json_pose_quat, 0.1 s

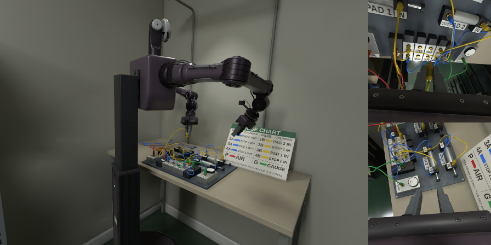R 396 -320 1125, -8 57 -82, 99 14 0, 30. L 299 4 1061, -37 -36 -86, 47 -87 17, 12. Base. Camera -381 -991 1339, 54 83 -16, 84 -54 4
{"right": {"position": [0.396, -0.320, 1.125], "rotation": [0.227, -0.625, -0.720, -0.198], "gripper": 0.030}, "left": {"position": [0.299, 0.004, 1.061], "rotation": [0.142, 0.939, 0.214, -0.228], "gripper": 0.012}, "base": [0.000, 0.000, 0.000]}

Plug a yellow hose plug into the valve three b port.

{"left": {"position": [0.268, -0.020, 1.023], "rotation": [0.104, 0.919, 0.258, -0.278], "gripper": 0.000}}
